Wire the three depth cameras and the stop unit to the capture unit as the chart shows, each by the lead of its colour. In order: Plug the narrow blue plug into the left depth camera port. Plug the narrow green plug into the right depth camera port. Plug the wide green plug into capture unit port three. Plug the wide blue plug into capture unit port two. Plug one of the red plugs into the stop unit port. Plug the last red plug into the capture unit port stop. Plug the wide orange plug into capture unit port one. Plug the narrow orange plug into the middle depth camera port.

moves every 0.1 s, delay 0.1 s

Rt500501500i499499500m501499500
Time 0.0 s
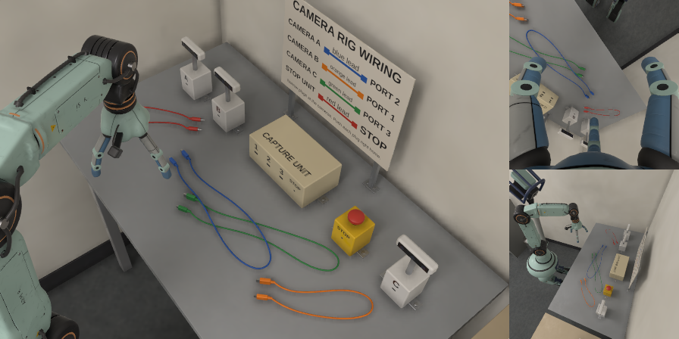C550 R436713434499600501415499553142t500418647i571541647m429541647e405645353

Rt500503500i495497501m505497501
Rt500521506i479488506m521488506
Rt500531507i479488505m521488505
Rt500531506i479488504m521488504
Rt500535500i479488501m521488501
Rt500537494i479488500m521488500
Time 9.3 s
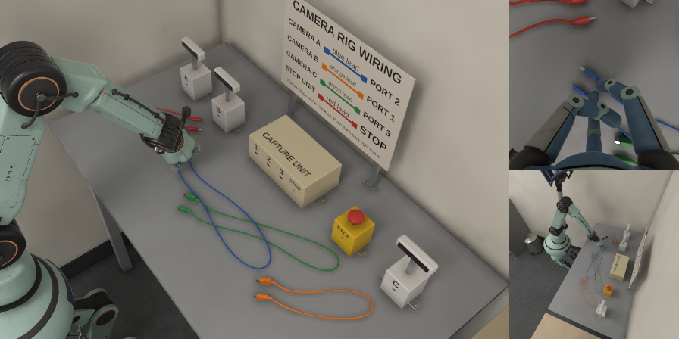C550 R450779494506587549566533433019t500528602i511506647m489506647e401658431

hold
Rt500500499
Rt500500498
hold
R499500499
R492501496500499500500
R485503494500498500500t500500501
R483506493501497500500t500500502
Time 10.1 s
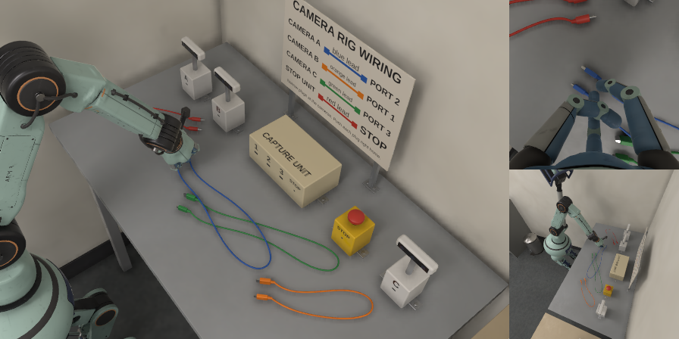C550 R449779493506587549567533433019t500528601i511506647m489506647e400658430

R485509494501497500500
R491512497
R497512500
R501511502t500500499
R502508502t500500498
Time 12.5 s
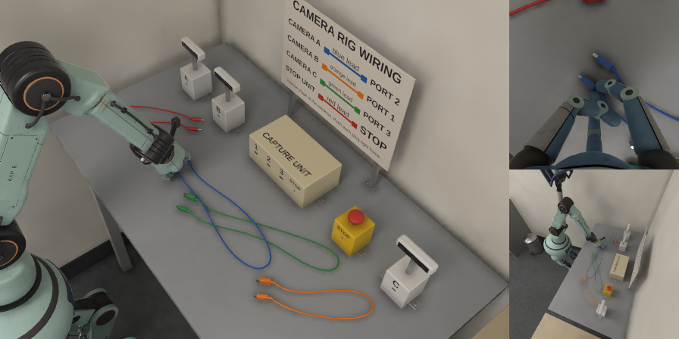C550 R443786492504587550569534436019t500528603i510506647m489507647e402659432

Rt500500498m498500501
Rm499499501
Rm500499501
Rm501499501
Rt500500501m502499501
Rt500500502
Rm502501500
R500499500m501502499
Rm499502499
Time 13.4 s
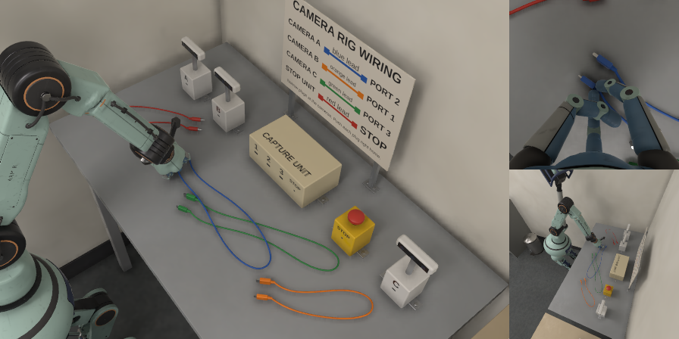C550 R443786492504587550569534436017t500528602i510506647m491505647e402659432

R500500500t500500498
Rm498500500
Ri498499499m501499500
Ri491495495m509494495
hold
Rt500500501i493496495
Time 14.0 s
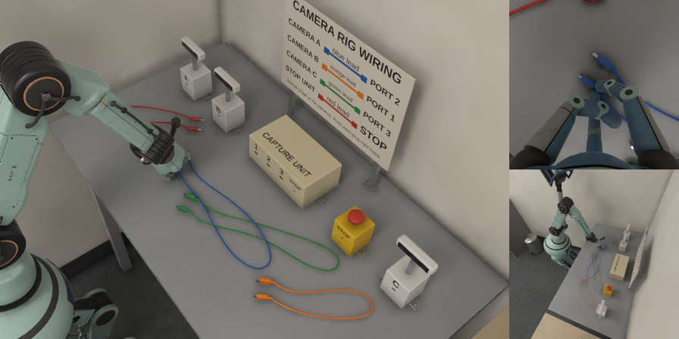C550 R443786492504587550569534436015t500528601i508505646m492505646e402659432

Ri488495492m510495493
Rt500500502i484495489m514494490
Rt500500501i480495487m518494487
Ri479498487m520496487
Rt500500499i477501487m521499487
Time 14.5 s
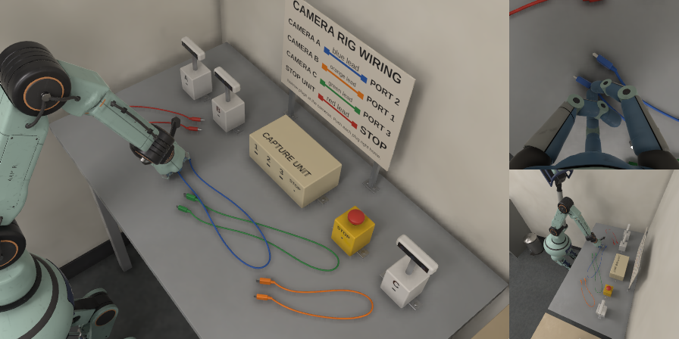C550 R443786492504587550569534436011t500528603i506499643m494500643e402659432

Rt500500498i477502486m523502486
hold
hold
hold
R500499501
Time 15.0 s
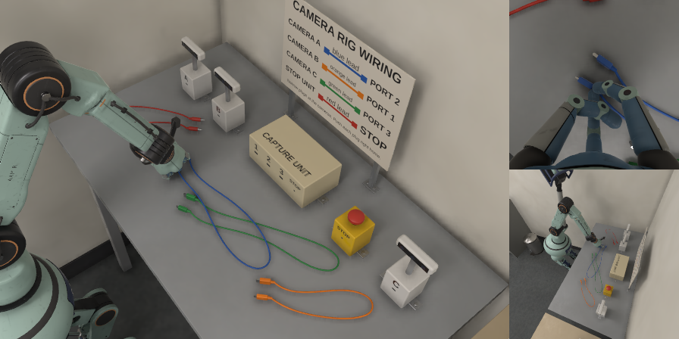C550 R443786492504587550569534436012t500528601i506503644m494503644e402659432

R499492502500502503500
R498485505500505507500
R496482510500509513500
R493482515501513518500
R491485519501516521500
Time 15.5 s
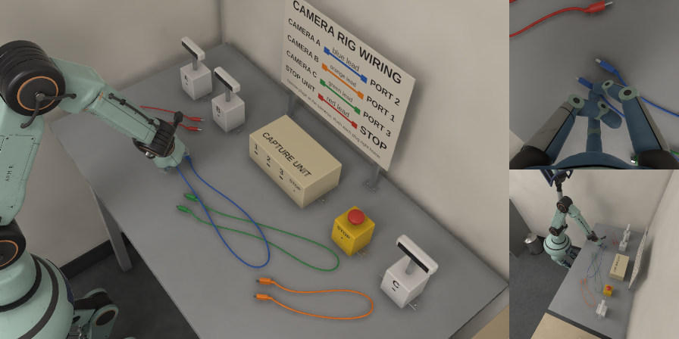C550 R442781494499587550560541431012t500528601i506503644m494503644e400658431

R490488522501516523500
R489490525502516523500
R488492526502516522500
R488493527501517522500t500500501i492496496m508495496
R488495528501517523500i488494492m512493493
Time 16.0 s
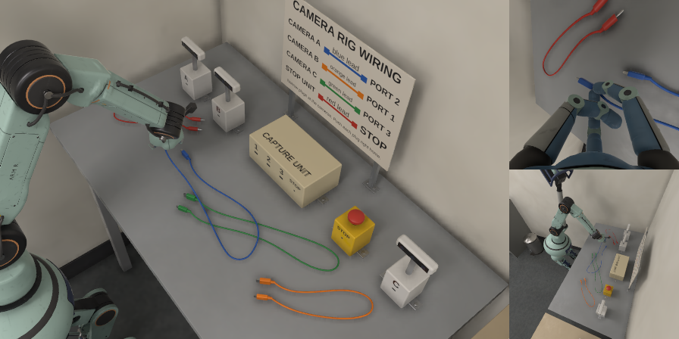C550 R436774505481582555521558421012t500528600i506503644m494504644e402660434

R489496529502516523500t500500502i484492489m514492492
R489497529502516522500i482494487m516493490
R489499528502517522500i479498487m518496489
R489499528502517522500i477502487m521499487
R489500529502516522500
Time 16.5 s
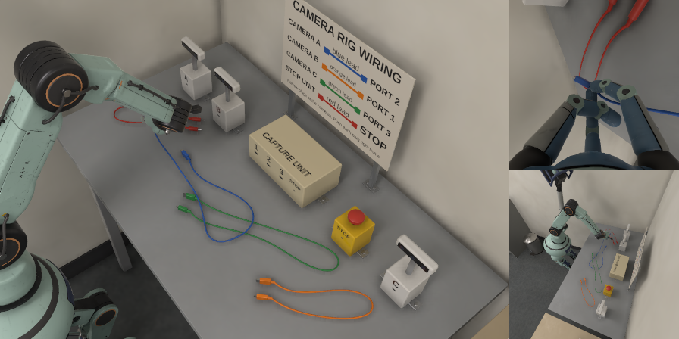C550 R429772523467567566465556425011t500528603i507498643m495498643e407666441

R490502529502516522500
R491502528502516522500
R492503528502517522500t500500499i489501495m509501495
R493505528502517522500i485501491m513501492
R495506527502516521500i481502489m516501490
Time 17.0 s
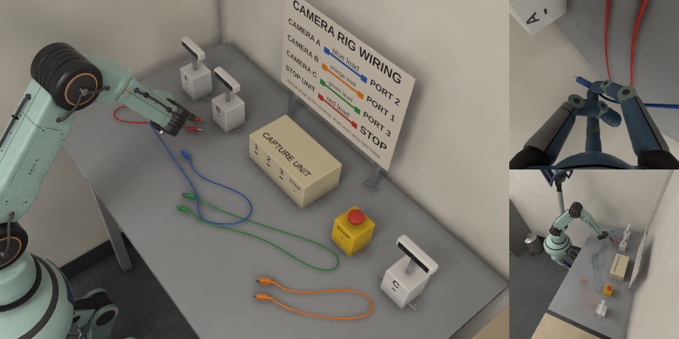C550 R423772539464550579425534444011t500529602i506500644m494501644e410673449

R498506524502515519500t500500501i478501487m520499488
R501506519501512516500i477501487m521499487
R504507516501509512500
R506507512501506507500
R504504506500503503500
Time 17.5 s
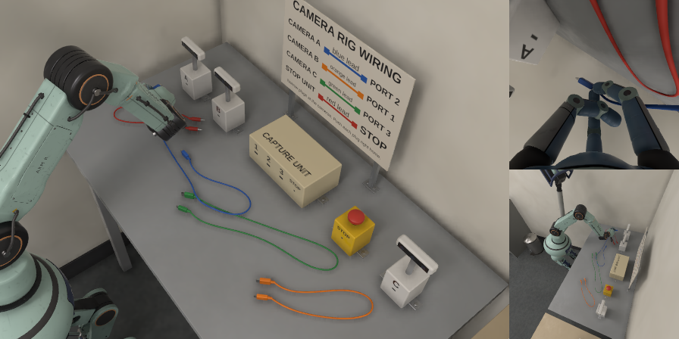C550 R423775552470537588406507465012t500529603i506504645m494504644e412681457

R501502502500501501500
hold
hold
hold
hold
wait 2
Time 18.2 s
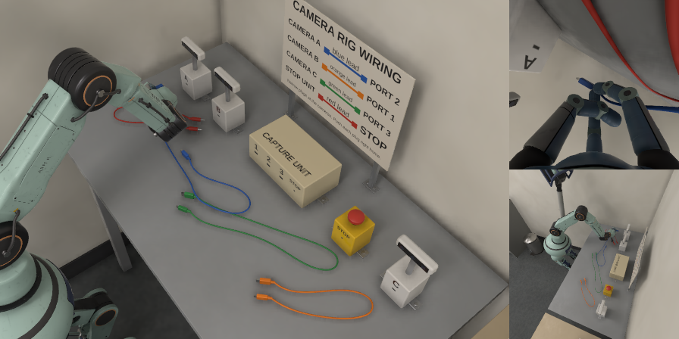C550 R424776554471536589405504468013t500529603i506504645m494504644e413682458

hold
R510501502499501500500
R520503503499502500500
R524505504499502501500
R524505505499502501500
R522504504499502500500
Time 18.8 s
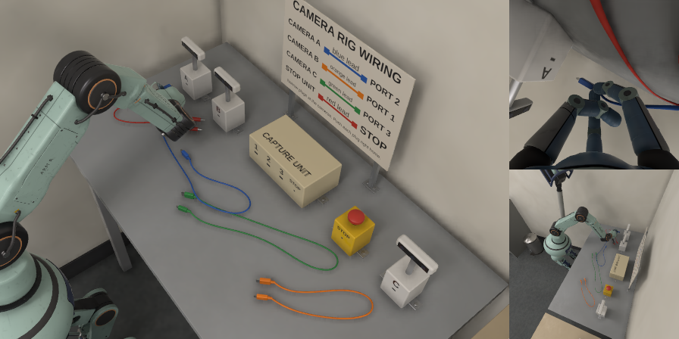C550 R431777555473537589405503469013t500529603i506504645m494504644e415685458

R517503503499502500500
R509501502
hold
hold
hold
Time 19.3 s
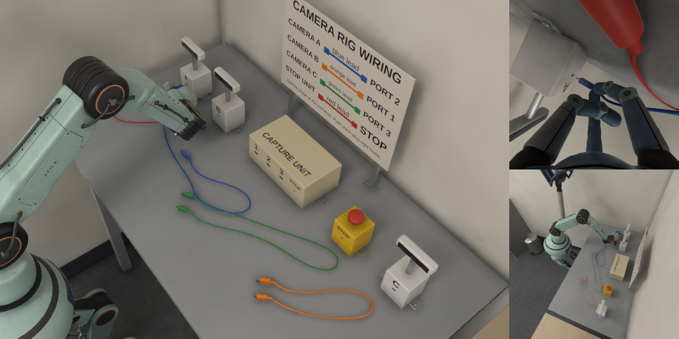C550 R439779556475538589404503472013t500529603i506504645m494504644e418688459

hold
hold
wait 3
R502500500
R503500501
R503500502
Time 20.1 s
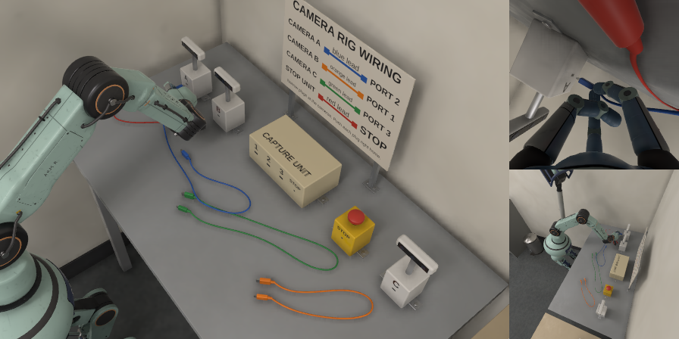C550 R439778556475538589404503472013t500529603i506504645m494504644e418688459

R503500502
R503501502
R503501502
R503500502
R503499502
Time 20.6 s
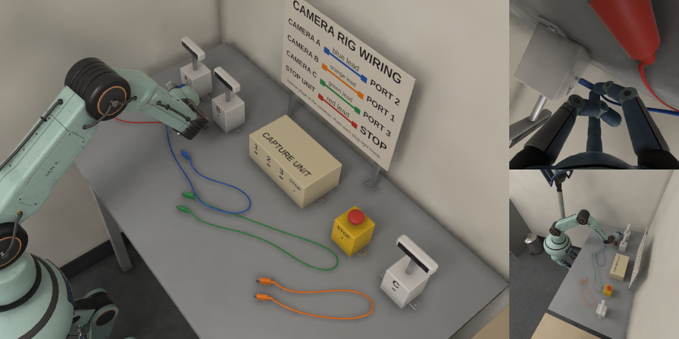C550 R440779557475538589404503472013t500529603i506504645m494505644e419690459

R504500503501500500500
R505500503501500501500
R506500504501500501500
R507500505
R506500504
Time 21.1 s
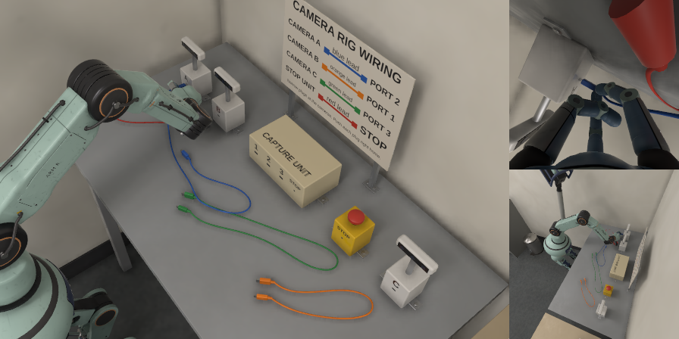C550 R442779558474536589404502471017t500529603i505509646m493509645e420691459

hold
R504500503
hold
hold
hold
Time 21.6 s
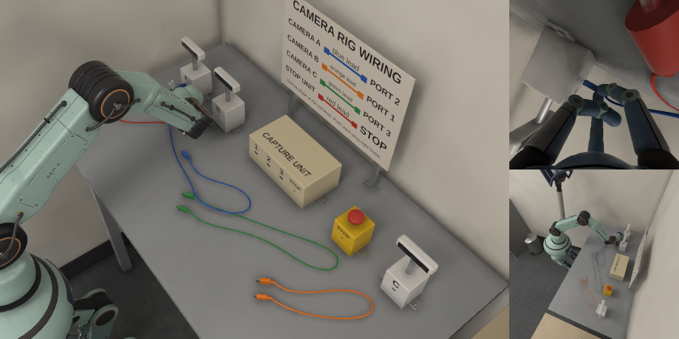C550 R443779559473536589404502471020t500529603i505511646m494512646e420692459

R505500503501501501500
R507501503503501502500
R508501504
R507500504
R506500504i478489485m521487485
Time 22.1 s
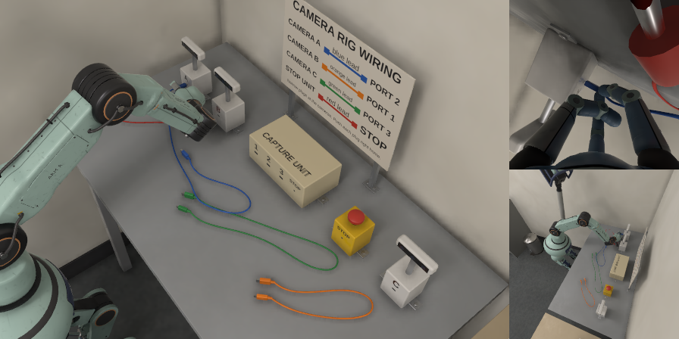C550 R444779559473533590404501471022t500529603i505513646m494513646e421694460

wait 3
Rt500500499
Rt500499498
hold
hold
R500500502
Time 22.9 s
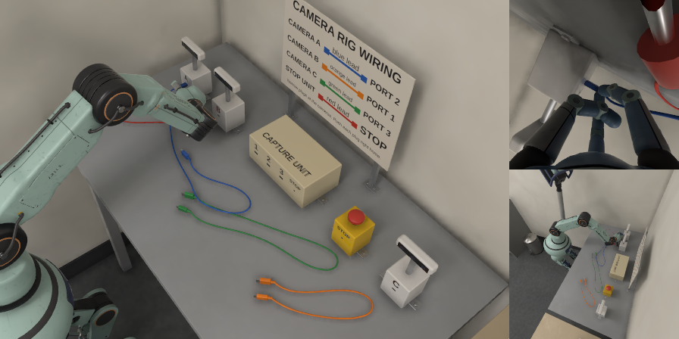C550 R444779559473533590404501471022t500528601i505513646m494514646e422694460

R497501500
R495501499
R495501499
R496500499
hold
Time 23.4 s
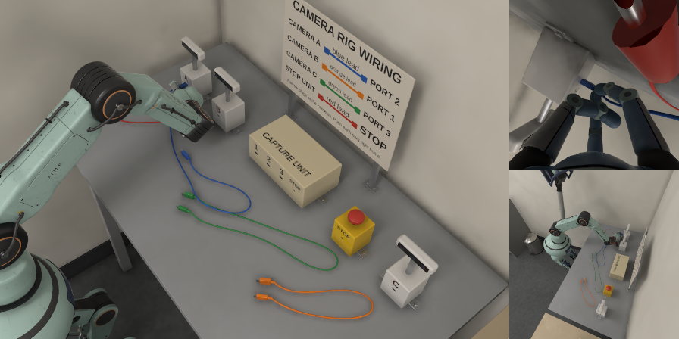C550 R442779558474533591404501472014t500528601i505506645m493507645e421693460

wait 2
Rt500500499i505503500m494503500
Ri508505500m492505500
Rt500501500i508506499m492506499
R500500500t500501501i508505500
Rt500501502i501499501m500499501
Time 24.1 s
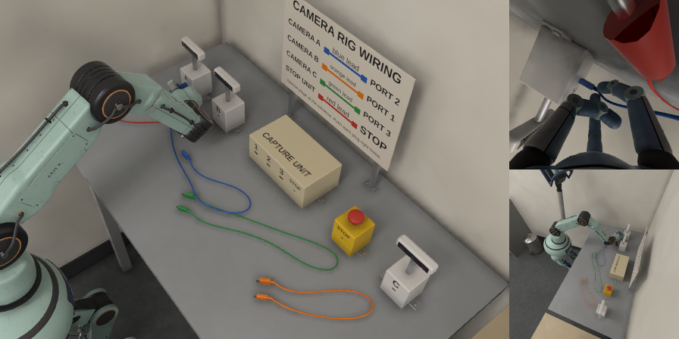C550 R442779558473533590404501472023t500528600i511510644m487510644e420692460

Rt500500502i498497502m503496502
Ri497496502m505495502
Rm503497501
Rm502498501
hold
